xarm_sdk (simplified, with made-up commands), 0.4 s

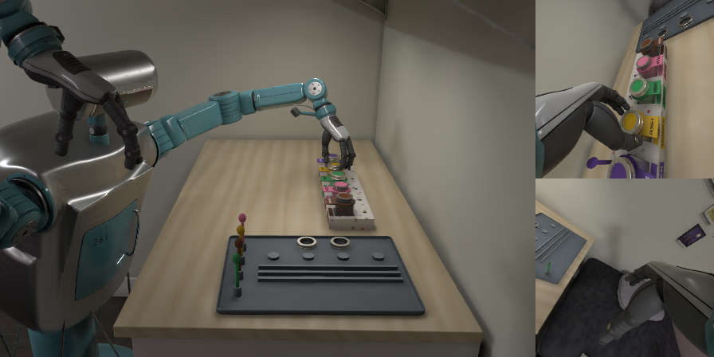R 445 -314 360, 0 0 -100, 100 0 0, 96, tips 15 -12 123, 21 106 124, 4 106 125. L 596 547 84, 0 1 -100, -87 49 1, 52, tips 16 -13 125, 24 -80 125, 7 -81 126. Base. Camera 880 -840 566, -32 88 -36, 94 34 0
right.set_servo_cartesian([444.6, -313.7, 360.0, -180.0, 0.0, 90.0])
right.set_gripper_position(850)
right.move_thumb(15.0, -12.0, 123.1)
right.move_index(21.2, 105.6, 124.3)
right.move_middle(4.1, 106.3, 125.3)
left.set_servo_cartesian([596.2, 546.7, 84.0, 179.6, 0.3, -119.6])
left.set_gripper_position(462)
left.move_thumb(15.6, -13.0, 124.5)
left.move_index(24.3, -79.7, 125.4)
left.move_middle(6.6, -80.6, 125.6)
base.move(0.0, 0.0, 0.0)

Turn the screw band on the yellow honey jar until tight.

right.set_servo_cartesian([444.5, -313.8, 360.0, -180.0, 0.0, 90.0])
left.set_servo_cartesian([596.3, 546.1, 83.6, 180.1, -0.1, -72.0])
left.set_gripper_position(464)
left.move_thumb(15.7, -13.1, 124.5)
left.move_middle(6.5, -80.7, 125.5)
base.move(0.0, -0.1, 0.0)
